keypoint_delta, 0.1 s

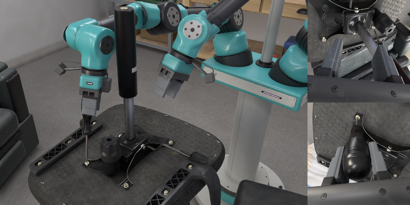R -178 481 743, -15 97 -21, 5 22 97, 33. L 33 450 782, -42 87 -26, -54 -47 -70, 49. Camera 1450, 0 53 85, 100 0 0

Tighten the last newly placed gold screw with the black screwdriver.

R501497500502507532502493467 L500500500
